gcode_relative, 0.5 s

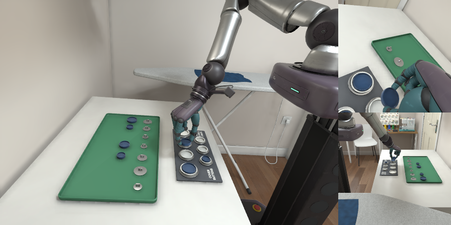R 421 47 79, -7 12 -99, 84 55 0, 21, tips 15 22 124, 15 69 126, 7 45 63, -10 43 56, -22 42 51. Camera 492 576 433, -2 -90 -44, -100 -2 8

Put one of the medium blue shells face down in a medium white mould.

G91 G1 X-4.1 Y-2.6 Z-4.7 A0.0 B0.0 C0.0 S5.6
